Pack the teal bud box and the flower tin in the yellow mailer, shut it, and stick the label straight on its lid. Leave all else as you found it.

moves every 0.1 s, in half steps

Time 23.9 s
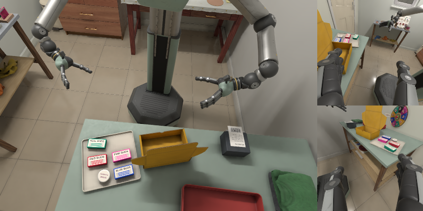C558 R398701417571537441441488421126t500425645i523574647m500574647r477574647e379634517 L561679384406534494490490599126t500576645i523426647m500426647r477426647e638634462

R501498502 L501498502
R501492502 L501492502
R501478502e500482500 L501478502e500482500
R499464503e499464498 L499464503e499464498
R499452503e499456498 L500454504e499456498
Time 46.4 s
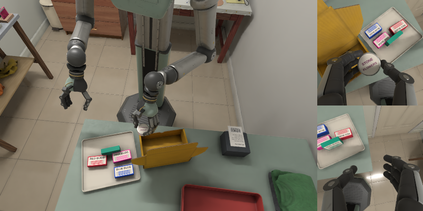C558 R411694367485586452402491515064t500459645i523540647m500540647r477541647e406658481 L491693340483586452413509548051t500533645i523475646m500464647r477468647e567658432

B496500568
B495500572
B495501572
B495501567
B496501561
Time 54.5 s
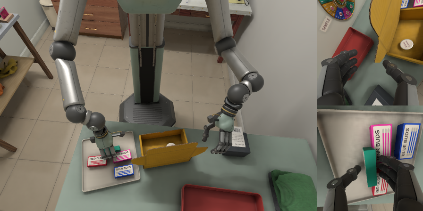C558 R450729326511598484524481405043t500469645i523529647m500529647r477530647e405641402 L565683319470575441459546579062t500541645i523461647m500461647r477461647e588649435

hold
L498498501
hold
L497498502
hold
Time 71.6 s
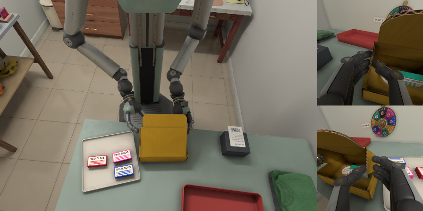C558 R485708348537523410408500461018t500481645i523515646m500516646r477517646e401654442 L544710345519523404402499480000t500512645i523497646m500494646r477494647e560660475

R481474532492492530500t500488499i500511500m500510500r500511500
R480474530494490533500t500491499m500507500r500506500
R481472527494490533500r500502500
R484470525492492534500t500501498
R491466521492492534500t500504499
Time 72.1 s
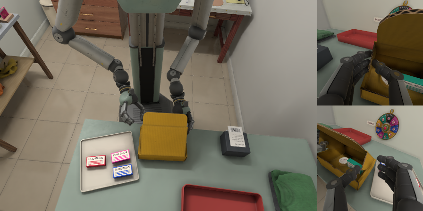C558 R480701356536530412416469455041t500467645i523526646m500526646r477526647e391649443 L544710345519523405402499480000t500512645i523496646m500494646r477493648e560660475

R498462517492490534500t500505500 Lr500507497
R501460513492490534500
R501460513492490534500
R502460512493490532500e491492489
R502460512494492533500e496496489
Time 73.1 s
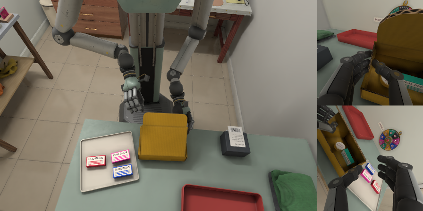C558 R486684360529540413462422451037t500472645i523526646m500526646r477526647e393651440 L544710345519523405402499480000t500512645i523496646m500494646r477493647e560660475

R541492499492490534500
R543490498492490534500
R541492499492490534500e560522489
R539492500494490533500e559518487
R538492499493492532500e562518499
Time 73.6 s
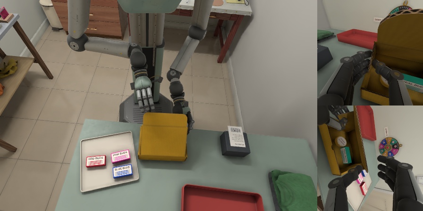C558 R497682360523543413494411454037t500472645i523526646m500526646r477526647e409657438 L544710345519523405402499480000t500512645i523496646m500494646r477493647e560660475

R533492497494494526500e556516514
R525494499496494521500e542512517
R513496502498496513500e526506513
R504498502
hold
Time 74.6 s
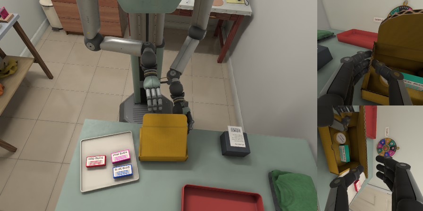C558 R503682360514542410506409458030t500475645i523522646m500523646r477522647e427661447 L544710345519523405402499480000t500511644i523497646m500495646r477494647e560660475

R509516499497518499500t500505500i500495500m500495500r500495500e561502546
R504520486498510501500t500501500i500499500m500501500r500499500e539500533 Li500508496
R498520480500504500500t500504498i500496499m500498499r500496499e523500519
R498518480t500501500i500499500m500499500r500499500e510500506
R499510489t500502500m500499500r500499500
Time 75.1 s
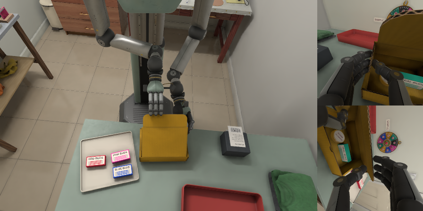C558 R504688357504541409502409459015t500483644i523516646m500516646r477516646e437661455 L545710345519523405402499480000t500511644i523497646m500495646r477494647e560660475

Rt500508498i500496499m500497499r500496499
Rt500515494i500492497m500492497r500491497
Rt500516493i500491497m500491497r500490497
Rt500495502i500501501m500501501r500501501
Rt500489504i500504502r500504502
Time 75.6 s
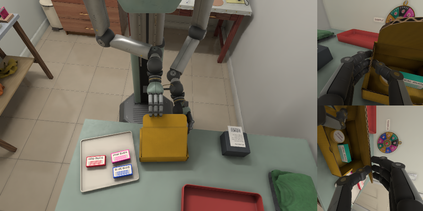C558 R504688356504541409502409459000t500493641i523511645m500511645r477511645e437662455 L544710345519523405402499480000t500511644i523497646m500495646r477494647e560660475

Rt500488505i500505503m500505503r500505502
R496502498497496499500t500494502i500502501m500502501
R494504494496492500500t500498501r500501500
R493502492496492500500r500499500
R492502493497492499500
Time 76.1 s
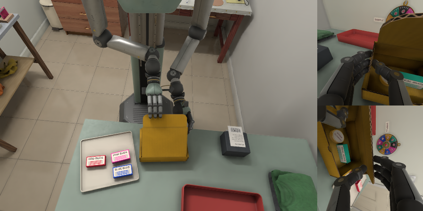C558 R504689355507539408503408461014t500483645i523515647m500515647r477515647e433662453 L545710345519523405402499480000t500511644i523497646m500495646r477494647e560660475

R495500496
R497500499
hold
hold
Rt500502500i500498500m500498500r500497500
Rt500505500i500494500m500495500r500494500
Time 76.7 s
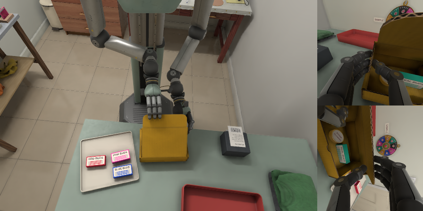C558 R503689354510538408504408462013t500484645i523515647m500515647r477514647e430661453 L544710345519523405402499480000t500511644i523497646m500495646r477494647e560660475

Rt500505500m500495500
Rt500505500i500499500m500495500r500494500
Rt500505500m500494500r500493499
Rt500505500m500494500r500499499
R499500503498500501500t500505500m500500499
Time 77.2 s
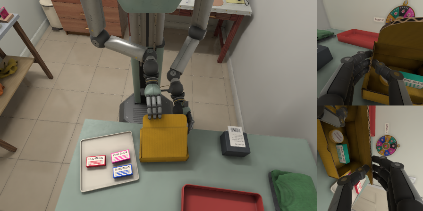C558 R503689354510538408504408462002t500490645i523512647m500509647r477508647e430661453 L544710345519523405402499480000t500511644i523497646m500495646r477494647e560660475

R500502500493500500500t500503499i500496499m500498499r500496499
R500506500487498498500t500507496i500494498m500495497r500492498
R500510500482498497500t500510494i500492497m500491496r500489496
R500516500475498496500t500510494m500491496
R500522500470498496500t500510495i500493498m500491497r500490496
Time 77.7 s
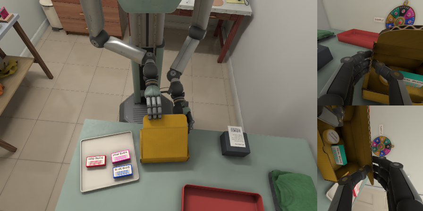C558 R503690354511528405503404473000t500492644i523509646m500509646r477508647e429661452 L545710345519523405402499480000t500511644i523497646m500495646r477494647e560660475

R501526502467496496500i500494498
R501528502470496496500
R500530500473496497500
R500524500479496496500 L495496503500502500500
R502518499487496498500
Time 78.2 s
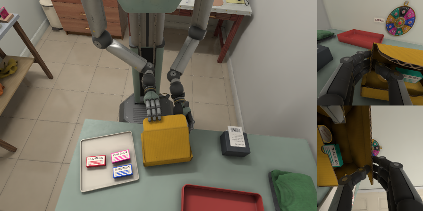C558 R503696354516499401500400502000t500493644i523510646m500508647r477508647e433662451 L545710344519522404402499480000t500510644i523496646m500495646r477494647e560660475

R502512499495498499500
hold
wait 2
L495498503t500491496i500505498m500503499r500507497
L498498504t500501500i500501500m500501500r500501500
L497496506i500499500m500499500r500499500
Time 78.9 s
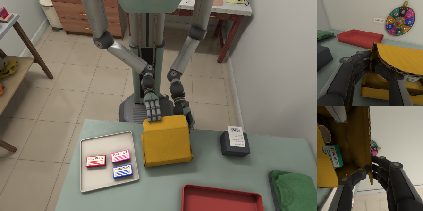C558 R503697354516496401499400504000t500492644i523509646m500508647r477507647e435662451 L545710344519522404402499480000t500511645i523495646m500494646r477494648e561660475

L495496512
L494498526t500500499i500499499m500499499r500499499e509496516
L493500541t500501500i500500499m500499499
L497498550503504501500t500505500i500497499m500496499r500496499
Rr500489495 L505494550506508499500t500509501i500490500m500490500r500488499
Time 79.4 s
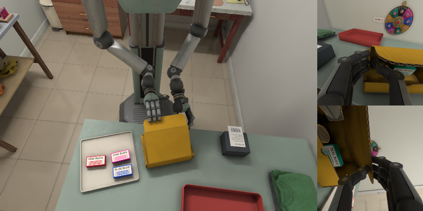C558 R503698354517496402499400504000t500492644i523508646m500508647r477508648e435662451 L545710352518523404402499481004t500513645i523491646m500491646r477490648e563659480

L521492532512516500500t500512500i500486500m500487500r500484498
L536488514516524500500t500512500i500487500m500487500r500487499
L542484506518528499500t500508500i500492500m500492500r500493500
L542484506522530499500t500504500
L539484500522530499500t500501500e616448485
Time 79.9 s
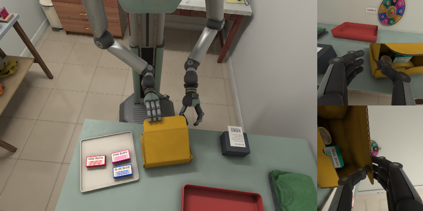C558 R504698354517496401500400504000t500492644i523508646m500508647r477508647e435662450 L553707356498538408400501502031t500526645i523477646m500477646r477476646e587650486

L537484493524528498500
L530486469528522496500
L526488444531516494500
L516492419533506490500
L509496403535500489500
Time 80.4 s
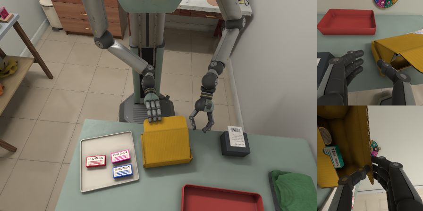C558 R504698354516496401500400504000t500492644i523508646m500508647r477508647e435661450 L562705345486562422402502519032t500526645i523477646m500476646r477476646e605643469

L504496399535498489500
Ri500496499r500488495 L503496397536496486500
L493498403534496487500e444508354
L475500408531498489500
L448504429524496489500
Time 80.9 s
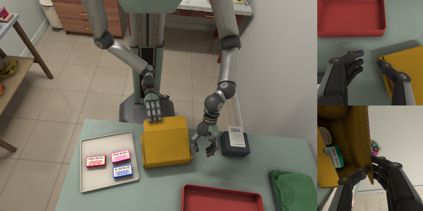C558 R504698354516496401500400504000t500492644i523508646m500508647r477507647e435662451 L562705318497584445402508517032t500526645i523477646m500476646r477476646e592646433

L418506445516496491500
L401510464508494493500
L397512476504494495500e440492447
L396514483501494495500e442490450
L398512482500494496500e435488454
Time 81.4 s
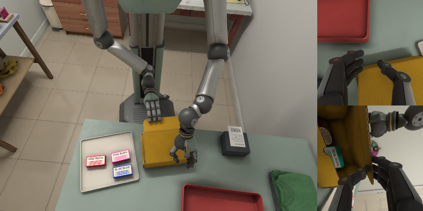C558 R504698354516496401500400504000t500492644i523508646m500508647r477507647e435662451 L537709307505588452402513512032t500526645i523477646m500476646r477476646e573645414

L396514483501496497500e428484454
L403512484501496497500
L427508489501496497500
L450504494501498497500
L476500498
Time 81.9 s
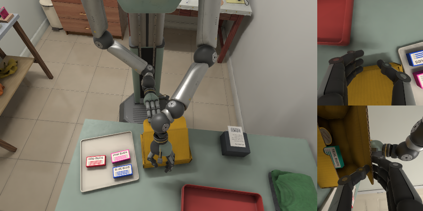C558 R503698354517496401499400504000t500492644i523508646m500508647r477507647e435661451 L515712303510588454402516509032t500526645i523477646m500476646r477476646e556641405

hold
L502498503
hold
hold
hold
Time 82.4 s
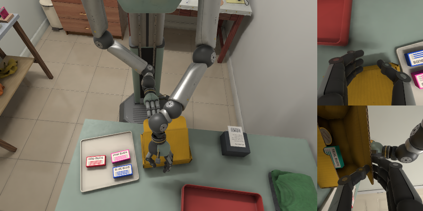C558 R503698354516496401500400504000t500492644i523508646m500508647r477507647e435661451 L514712303510588453402516509032t500526645i523477646m500476646r477476646e556641405

Rr500487493 L503508498t500504500i500496500m500496500r500496500
L507520496500498500500t500507500i500493500m500493500r500494500
L506526499t500506500
L501528502
L500524504
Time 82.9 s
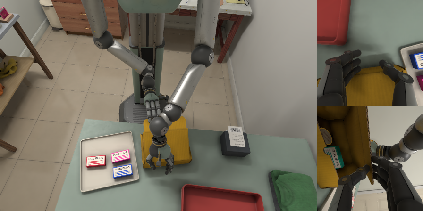C558 R504698354517496401500400504000t500492644i523508646m500508647r477507647e435661451 L515718302510588454402516508044t500531645i523470646m500470646r477470646e554640404

R500500500 L499520505r500499500
R504504495500498500500
R509510488 L501502502
R509518483497498499500
R507522480494500497500 Lt500501500
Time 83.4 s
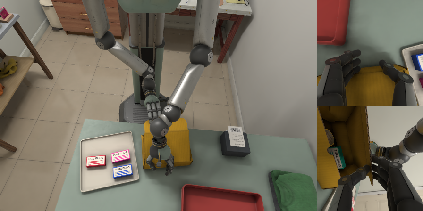C558 R505701352518494402500400506000t500492644i523508646m500508647r477507646e437661449 L516720302510588453401515508044t500531645i523470646m500469646r477468647e552640403

R505526476491500496500
R504526475492500498500 Lt500502500
R504522475493500500500 L496504514t500503500
R505518476496500498500 Lr500503499
Rt500513494i500498499r500489496
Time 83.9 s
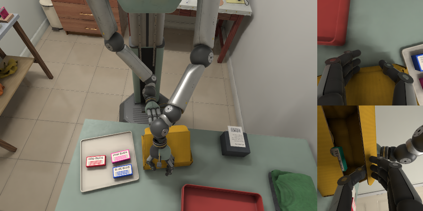C558 R505706348517487402499401513001t500489646i523507646m500507646r477508646e450660445 L516720301510588453401515508043t500531644i523470646m500469646r477468647e553640403

Lt500504500r500504499
R503502494 Lt500504501
Lr500504500
R504504491t500511495i500499500m500495498r500491497 Lt500504501
R507512489509500499500t500504498m500498499r500497499 L495504512502502499500t500504501r500504500
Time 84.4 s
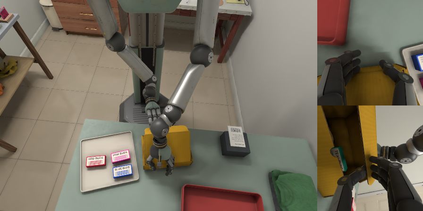C558 R506706348516487402499401513002t500489646i523507646m500508646r477509646e451660445 L516720302509588453401515508044t500531645i523470646m500469646r477468647e553640403

R511522487516502500500t500499500i500501500m500500501r500499500 L495502512502504499500r500505499
R511522487526500501500m500499500r500499500 L495498515t500504500
R508518486534498503500t500502499m500499500r500499500e443510493 L494494517501502497500t500504500
R505512493538496506500t500504498i500500499m500499500r500499500e432510493 L493486520501506497500
R504506495541496504500t500505496i500501499m500500499r500500499 L491480524502512499500
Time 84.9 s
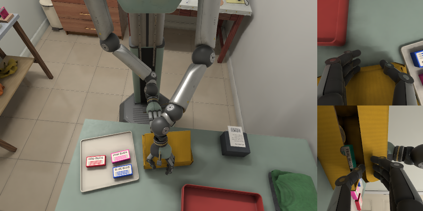C558 R506711346514511402503401489014t500481648i523509646m500512647r477515647e444661445 L516718303508588453402515513046t500533645i523470646m500469646r477469647e555641405

R504498500541496504500t500503496i500506500m500502499r500502499 L492476526502512499500r500505498e528508512
R502492503540496505500t500497497i500509501m500507500r500506499 L496474525500510500500e527506510
R500492504538496506500t500495499r500507500 L497474527
R500494504536498507500m500505500r500507500 L498478529t500501500
R500496504536498507500i500502500r500505501 L498482529r500498501
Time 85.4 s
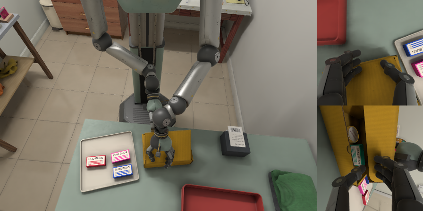C558 R507710347514542410507409459020t500480645i523518647m500518647r477520645e434661446 L514712309505588452403515518047t500534645i523470646m500469646r477473645e562644409

R499494503533498504500m500502500 L497486527t500501500r500497501
R498496501520500502500i500501500m500501500 Lt500500501r500497501
Rr500501502 L499500510t500500501r500497501
Lt500500501
R501498497502498499500r500501502 Lt500500499r500499500
